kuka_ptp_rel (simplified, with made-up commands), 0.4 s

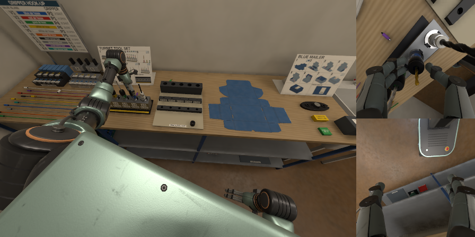R joints -36 10 135 8 -98 -83, 226 -258 47, 1 0 -100, 1 100 0, 126, tips 0 -75 146, 12 74 147, -12 74 147. L joints 36 41 61 33 -103 41, 529 563 167, 0 0 -100, -50 -87 0, 39, tips 0 29 146, 12 -27 147, -12 -28 147. Torso joints 869. Base. Head 24 57. Camera 116 30 737, 50 23 -84, 41 -91 0

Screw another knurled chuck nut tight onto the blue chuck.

L: PTP_REL {A1 -0.06, A2 0.07, A3 0.00, A4 0.12, A5 0.04, A6 47.42}
